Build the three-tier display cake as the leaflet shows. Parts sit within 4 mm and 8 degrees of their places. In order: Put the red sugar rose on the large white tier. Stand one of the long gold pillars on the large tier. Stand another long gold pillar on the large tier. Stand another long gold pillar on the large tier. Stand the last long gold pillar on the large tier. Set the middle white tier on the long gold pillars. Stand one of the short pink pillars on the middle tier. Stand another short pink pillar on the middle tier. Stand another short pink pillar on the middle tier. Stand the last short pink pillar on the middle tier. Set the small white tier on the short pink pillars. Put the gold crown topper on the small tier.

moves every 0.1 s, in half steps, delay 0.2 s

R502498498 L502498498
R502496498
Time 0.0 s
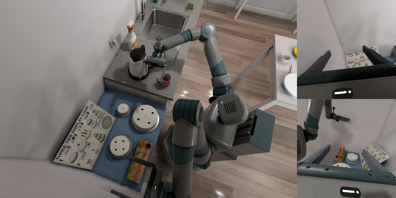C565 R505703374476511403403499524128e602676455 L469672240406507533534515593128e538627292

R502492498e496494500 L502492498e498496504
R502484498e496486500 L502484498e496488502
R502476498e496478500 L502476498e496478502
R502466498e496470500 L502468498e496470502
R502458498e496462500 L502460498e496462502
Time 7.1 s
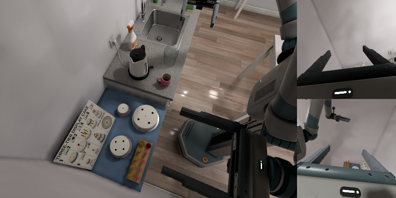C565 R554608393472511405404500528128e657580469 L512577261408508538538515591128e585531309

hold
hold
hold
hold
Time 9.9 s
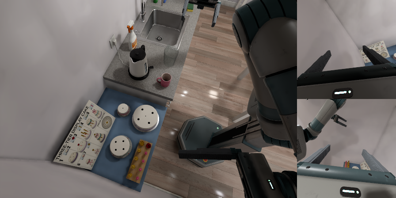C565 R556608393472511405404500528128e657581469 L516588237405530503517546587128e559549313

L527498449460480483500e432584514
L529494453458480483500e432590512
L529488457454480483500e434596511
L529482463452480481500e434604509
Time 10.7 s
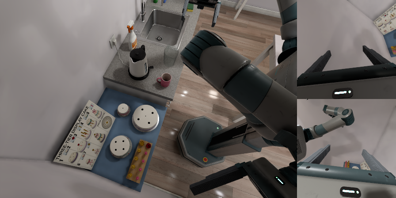C565 R556608393472511405404500528128e657581469 L524586222416540463512580558128e537576315

L518460510441484475500e454628495
L514460520439486473500e458632491
L509458532439486473500e464636489
L503460544437488471500e468642485
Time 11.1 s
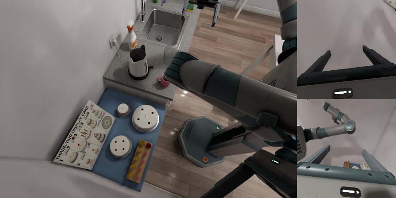C565 R556608393472511405404500528128e657580470 L528581221426536443520593531128e528595314

L497464556435488471500e476646479
L492470568433490469500e481650474
L484476580433492469500e489646468
L478486591433494468500e495646462
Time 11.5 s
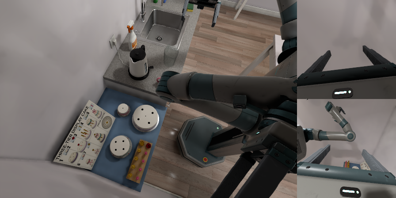C565 R556608393472511405404500528128e657581470 L529574228436523426535594499128e522616311

L474496601431494468500e505646460
L470508609431496466500e509646454
L469522617429498466500e519644450
L465538623429498466500e529640447
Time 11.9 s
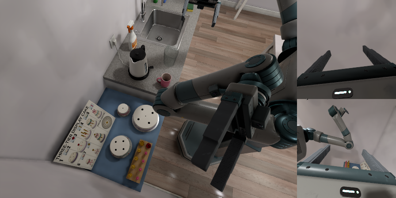C565 R556608393472511405404500528128e657580470 L525571243443503418552579466128e521640305

L465554627429500466500e535638441
L465570629429502464500e539632435
L467586627429502464500e546622431
L471602625429504462500e552618427
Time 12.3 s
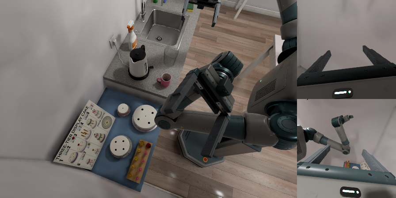C565 R556608393472511405404500528128e657580470 L519576264442481421566547441128e524663297

L473618621429504460500e558612425
L473632613429506456500e562606425
L470644601427504450500e566598424
L464654589425504444500e570590424
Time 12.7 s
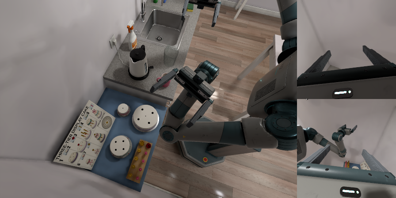C565 R556608393472511405404500528128e657580470 L514592286435463433571504429128e533683285

L458664575421502438500e574582426
L453672561418500430500e576576428
L447680545414498424500e577568434
L445682531412498422500e577560438
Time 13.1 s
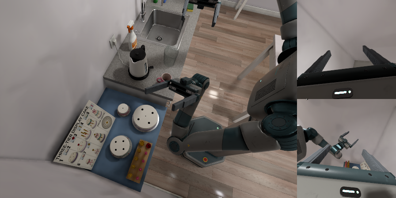C565 R556608393472511405404500528128e657580470 L507617302422460452562452438128e544699272

L446682519412498422500e575552442
L452680505416500424500e571544446
L460676495420504428500e567536450
L470670487426508430500e565534455
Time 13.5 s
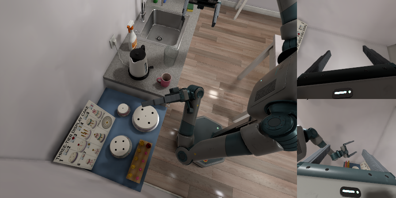C565 R556608393472511405404500528128e657581469 L498648309408478467531408476128e557710261

L478664481430510434500e563530457
L487660476435512435500e561524461
L497656472439516439500e557520461
L505652470443518441500e555518461
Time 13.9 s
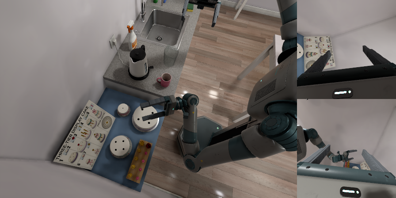C565 R556608393472511405404500528128e657581469 L492677308404504474490403520128e568716252

L513644468447520443500e553516463
L519638466451522447500e551512465
L525630463455522449500e551510465
L529622461459522453500e547508467
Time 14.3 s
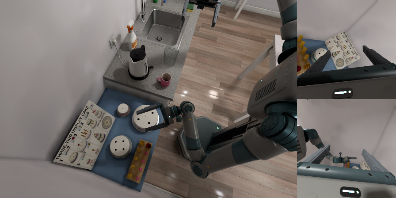C565 R556608393472511405404500528128e657581469 L491703303407529477463424554128e578719245

L533614461463522455500e545506469
L535606463467524457500e543506471
L537598465471524461500e539504473
L539590465473522463500e537502475
